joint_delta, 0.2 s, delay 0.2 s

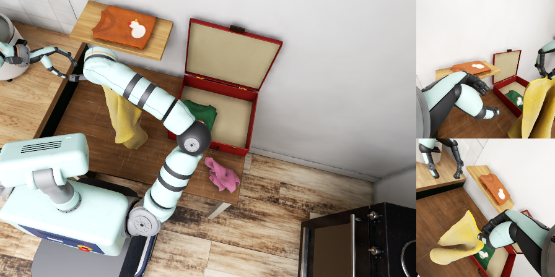R joints 143 51 -79 90 152 -115 101, 411 -19 1272, -20 -4 -98, 96 17 -20, 0, tips 16 39 102, 17 47 105, 4 45 104. L joints 86 88 -33 114 135 -71 82, 445 154 1251, -11 -72 -68, -98 18 -3, 38, tips 13 -14 105, 17 -65 105, 3 -65 106. Torso joints 210. Base. Camera -6 -322 2036, 40 -2 -92, 23 -97 12

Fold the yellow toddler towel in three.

R491490500477491498484500t501522487i500480490m501493497 L513495491527439564593499t500499500i500499500 B500500500
